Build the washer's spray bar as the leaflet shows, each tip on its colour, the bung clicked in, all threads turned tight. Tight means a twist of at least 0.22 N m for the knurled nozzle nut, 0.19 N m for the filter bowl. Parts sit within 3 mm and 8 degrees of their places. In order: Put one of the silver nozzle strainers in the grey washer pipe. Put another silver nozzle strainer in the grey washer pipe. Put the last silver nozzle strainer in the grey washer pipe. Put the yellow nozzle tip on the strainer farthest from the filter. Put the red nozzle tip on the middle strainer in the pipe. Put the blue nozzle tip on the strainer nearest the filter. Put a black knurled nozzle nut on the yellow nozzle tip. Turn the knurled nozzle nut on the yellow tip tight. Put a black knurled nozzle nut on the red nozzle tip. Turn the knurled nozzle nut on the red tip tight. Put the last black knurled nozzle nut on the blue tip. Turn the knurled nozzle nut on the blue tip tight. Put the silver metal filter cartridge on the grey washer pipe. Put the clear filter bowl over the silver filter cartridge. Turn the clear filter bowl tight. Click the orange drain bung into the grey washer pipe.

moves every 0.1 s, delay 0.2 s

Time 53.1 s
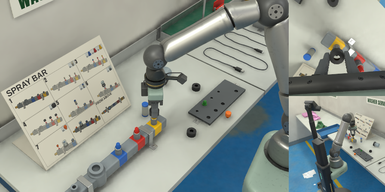C541 R508732494500600500503500400034e591638507

hold
hold
R500502501499522500500
R499502502499544500500
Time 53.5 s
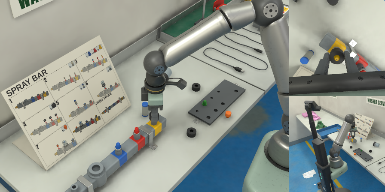C541 R508736494500600500503500400034e589641511

R499500501500551500500
R498499500501552500500
R498499499501552500500
R499499498500549500500
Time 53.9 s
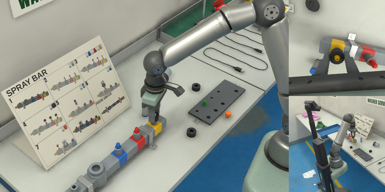C541 R508737494500600499452499412034e589639507

R499499498500530500500
R500499498500506500500
R501499499500479499500
R502499499500458499500
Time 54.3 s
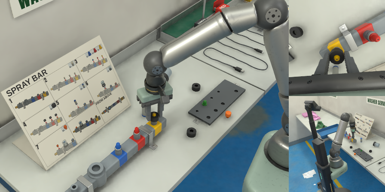C541 R508737494500600500409499458034e589637501

R502499500500449500500
R502499501500447500500
R501499501501447499500
R500500501501450500500e499510522
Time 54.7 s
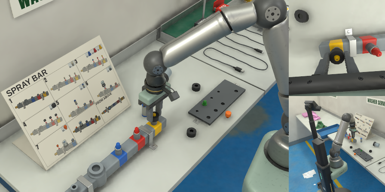C541 R508737494499600499440499420034e589638505

R500499501500469500500e500509520
R500500500
Re499502504
hold
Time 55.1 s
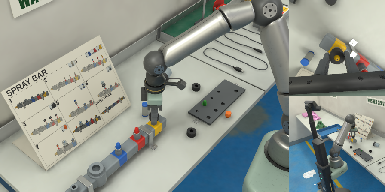C541 R508737494500600499502499400034e589642513

R500500500
hold
hold
R500501500
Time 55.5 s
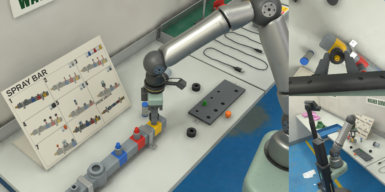C541 R508737494500600500503500400034e589642514

hold
R500502500
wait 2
R500502500500523500500
R500502500500546500500
R500502499501553500500
R500502500500554500500
R500502500500554500500
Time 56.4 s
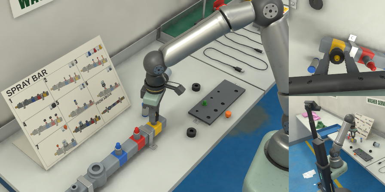C541 R508737494500600500469500405034e589640511

R500502500500555499500
R500502500500555499500
R500502500500555500500
R500502500500554500500
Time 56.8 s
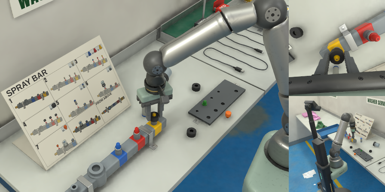C541 R508737494500600500405500469034e589637503

R501502500500554499500
R501502500500555499500
R501502500500555499500
R501502500500555499500
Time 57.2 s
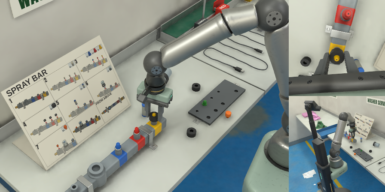C541 R508737494500600500413500549034e589636496

R501502500500554499500
R501502500500554500500
R501502500500555500500
R501502500499555499500
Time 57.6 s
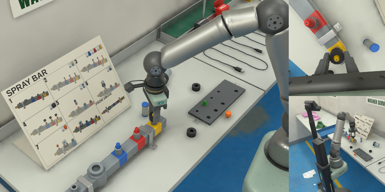C541 R508737494499600500478500598034e588635491

R501502500499554500500
R501502500500554500500
R501502500499555500500
R501502500499555500500
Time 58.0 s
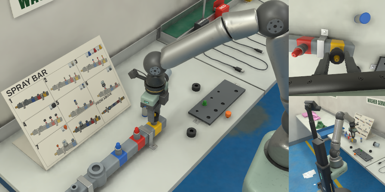C541 R508737494500600500548500588034e588634487

R501502500500555500500
R501502500500555500500
R501502500499554500500
R500502500500554500500e499501496
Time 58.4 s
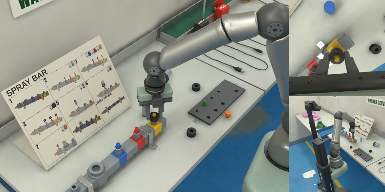C541 R508737494500600501599500512034e587634483

R500502500500555500500
R500502500500555500500
R500502500500554500500
R500502500500554500500
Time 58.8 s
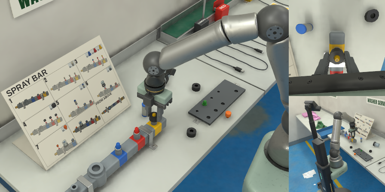C541 R508737494500600500576500435034e586634481

R500502500500552500500
R500502500500539500500
R500502500500525500500
R500502500500519500500e497501487
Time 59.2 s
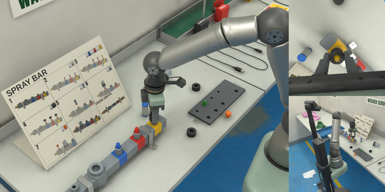C541 R508737494500600500508500400034e586634477

R501503500500518500500e493503472
R501503500500517500500e491506463
R501502500500517499500e489510460
R500502500500512500500e492509470
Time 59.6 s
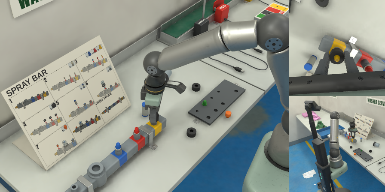C541 R508737494500600500479500402034e584635471

R500502500500505500500
hold
hold
R500502500500500500515
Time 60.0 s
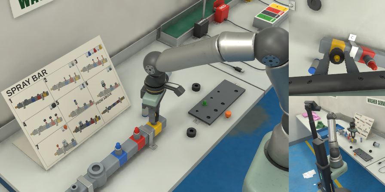C541 R508737494500600500465500406034e581638459

hold
hold
hold
R500499500500494500500
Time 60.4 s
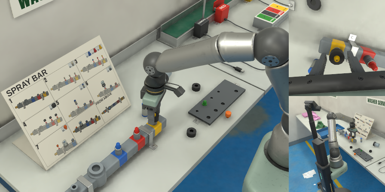C541 R508738494500600500465500406049e581638459

R500500500500473500500
R500500500500454500500
R501500500500447500500
R500500500500446500500
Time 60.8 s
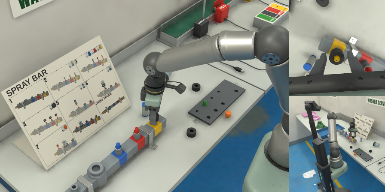C541 R508738494500600500493500400049e582638461

R500500500500446500500
R500500500500446500500
R500500500500447500500
R500500500500447500500
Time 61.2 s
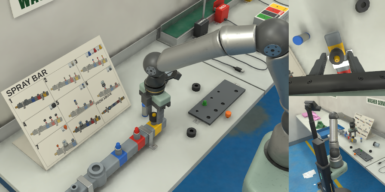C541 R509737494500600500569500428049e583636466

R500500500500446500500
R500500500500446500500
R500500500500446500500
R500500500500446500500
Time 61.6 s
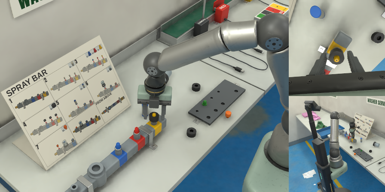C541 R508737494500600500600500503049e584635471

R500500500500447500500
R500500500500447500500
R500500500500446500500
R500500500500446499500
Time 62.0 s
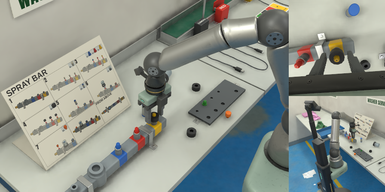C541 R508737494500600500565500576049e585634475

R500500500500446499500
R500500500500446500500
R500500500500447500500e501500504
R500500500500447500500
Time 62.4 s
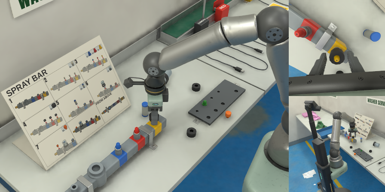C541 R508737494500600500487500599049e586634479

R500500500500446500500
R500500501500446500500
R500500500500446500500
R500500500500446500500
